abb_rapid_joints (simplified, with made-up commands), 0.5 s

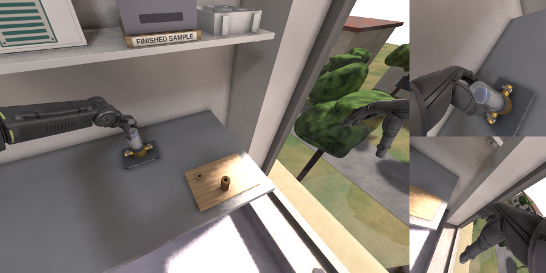R joints 35 128 -24 129 110 -48 24, 372 -382 1163, 0 0 -100, 100 0 0, 81, tips 13 -10 103, 18 89 104, 3 90 105, -11 90 102, -24 88 86. L joints 105 45 -124 84 74 -40 49, 643 271 962, -1 1 -100, -100 3 1, 45, tips 12 -10 105, 20 -67 105, 5 -68 105, -9 -35 48, -18 -35 43. Torso joints 738. Base. Camera 136 -7 1412, 72 -4 -69, -6 -100 0
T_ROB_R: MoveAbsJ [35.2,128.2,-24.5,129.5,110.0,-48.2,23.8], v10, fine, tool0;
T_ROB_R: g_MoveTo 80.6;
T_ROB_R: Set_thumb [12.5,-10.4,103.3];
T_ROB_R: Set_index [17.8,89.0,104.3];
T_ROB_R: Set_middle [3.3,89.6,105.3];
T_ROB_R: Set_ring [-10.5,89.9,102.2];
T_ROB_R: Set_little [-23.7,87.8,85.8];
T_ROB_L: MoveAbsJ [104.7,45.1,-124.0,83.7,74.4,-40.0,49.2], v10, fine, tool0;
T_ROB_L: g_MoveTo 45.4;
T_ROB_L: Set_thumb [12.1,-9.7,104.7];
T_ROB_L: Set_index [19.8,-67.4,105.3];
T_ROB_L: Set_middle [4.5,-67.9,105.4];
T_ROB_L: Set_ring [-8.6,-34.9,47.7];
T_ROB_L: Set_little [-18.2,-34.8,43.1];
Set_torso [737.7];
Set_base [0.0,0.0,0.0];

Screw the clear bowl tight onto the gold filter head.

T_ROB_R: MoveAbsJ [35.2,128.3,-24.5,129.5,110.0,-48.2,23.8], v10, fine, tool0;
T_ROB_L: MoveAbsJ [105.6,45.6,-123.7,84.2,75.4,-40.6,47.8], v10, fine, tool0;
T_ROB_L: g_MoveTo 48.7;
T_ROB_L: Set_thumb [12.6,-7.6,104.8];
T_ROB_L: Set_index [20.1,-69.9,105.5];
T_ROB_L: Set_middle [4.8,-70.2,105.7];
T_ROB_L: Set_ring [-8.9,-35.1,47.4];
T_ROB_L: Set_little [-17.7,-34.1,43.1];
